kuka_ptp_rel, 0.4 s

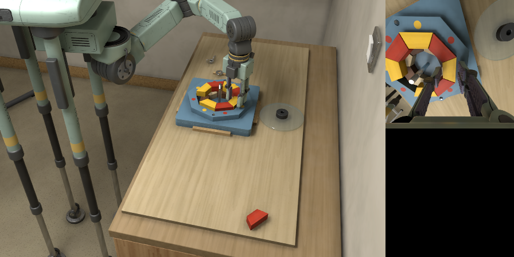R joints -58 107 75 116 68 96 -122, 634 -25 948, 0 0 -100, 87 -50 0, 36. Torso joints 614. Base. Camera 616 -1156 1771, -8 76 -65, 99 11 0

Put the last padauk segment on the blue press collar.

PTP_REL {A1 13.00, A2 3.93, A3 0.89, A4 -7.00, A5 -2.39, A6 0.65, A7 -3.77}
GRIP(44.7)
